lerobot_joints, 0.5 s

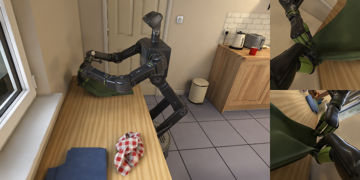R joints 51 25 -39 82 78 -64 -62, 588 -59 911, 39 20 -90, 3 97 23, 0, tips 17 46 121, 16 63 126, 4 60 125, -13 55 121, -27 57 109. L joints 75 35 -79 84 95 -43 -51, 584 53 914, 38 -12 -92, -7 99 -15, 0, tips 21 -47 120, 24 -62 127, 4 -55 124, -13 -51 122, -27 -53 110. Torso joints 395. Base. Camera 408 1270 1574, -17 -84 -51, -98 16 5
{"right_j1.pos": 51.2, "right_j2.pos": 24.7, "right_j3.pos": -39.4, "right_j4.pos": 81.6, "right_j5.pos": 77.6, "right_j6.pos": -64.2, "right_j7.pos": -61.9, "right_grip.pos": 0, "right_thumb_x.pos": 17.0, "right_thumb_y.pos": 46.2, "right_thumb_z.pos": 121.1, "right_index_x.pos": 16.0, "right_index_y.pos": 62.9, "right_index_z.pos": 125.6, "right_middle_x.pos": 4.0, "right_middle_y.pos": 59.7, "right_middle_z.pos": 124.8, "right_ring_x.pos": -12.8, "right_ring_y.pos": 54.9, "right_ring_z.pos": 121.4, "right_little_x.pos": -27.2, "right_little_y.pos": 57.1, "right_little_z.pos": 108.7, "left_j1.pos": 74.7, "left_j2.pos": 35.0, "left_j3.pos": -79.2, "left_j4.pos": 84.3, "left_j5.pos": 94.6, "left_j6.pos": -42.6, "left_j7.pos": -51.3, "left_grip.pos": 0, "left_thumb_x.pos": 21.0, "left_thumb_y.pos": -47.1, "left_thumb_z.pos": 120.2, "left_index_x.pos": 23.8, "left_index_y.pos": -61.7, "left_index_z.pos": 126.8, "left_middle_x.pos": 4.2, "left_middle_y.pos": -55.3, "left_middle_z.pos": 124.3, "left_ring_x.pos": -13.0, "left_ring_y.pos": -51.0, "left_ring_z.pos": 121.8, "left_little_x.pos": -27.2, "left_little_y.pos": -53.4, "left_little_z.pos": 109.6, "t1.pos": 395.0, "forward.pos": 0.0, "left.pos": 0.0, "turn_left.pos": 0.0}

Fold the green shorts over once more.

{"right_j1.pos": 50.6, "right_j2.pos": 25.8, "right_j3.pos": -39.1, "right_j4.pos": 85.2, "right_j5.pos": 76.1, "right_j6.pos": -63.1, "right_j7.pos": -60.3, "right_grip.pos": 0, "right_thumb_x.pos": 20.0, "right_thumb_y.pos": 75.1, "right_thumb_z.pos": 103.8, "right_index_x.pos": 19.5, "right_index_y.pos": 38.1, "right_index_z.pos": 115.8, "right_middle_x.pos": 5.0, "right_middle_y.pos": 49.6, "right_middle_z.pos": 119.8, "right_ring_x.pos": -12.8, "right_ring_y.pos": 54.6, "right_ring_z.pos": 121.6, "right_little_x.pos": -27.1, "right_little_y.pos": 56.6, "right_little_z.pos": 108.8, "left_j1.pos": 75.9, "left_j2.pos": 36.5, "left_j3.pos": -80.3, "left_j4.pos": 87.4, "left_j5.pos": 92.7, "left_j6.pos": -40.9, "left_j7.pos": -49.1, "left_grip.pos": 0, "left_thumb_x.pos": 20.3, "left_thumb_y.pos": -74.6, "left_thumb_z.pos": 103.3, "left_index_x.pos": 19.2, "left_index_y.pos": -34.7, "left_index_z.pos": 115.0, "left_middle_x.pos": 5.0, "left_middle_y.pos": -46.1, "left_middle_z.pos": 119.3, "left_ring_x.pos": -13.0, "left_ring_y.pos": -50.9, "left_ring_z.pos": 121.8, "left_little_x.pos": -27.1, "left_little_y.pos": -53.4, "left_little_z.pos": 109.6, "t1.pos": 394.9, "forward.pos": 0.0, "left.pos": 0.0, "turn_left.pos": 0.0}
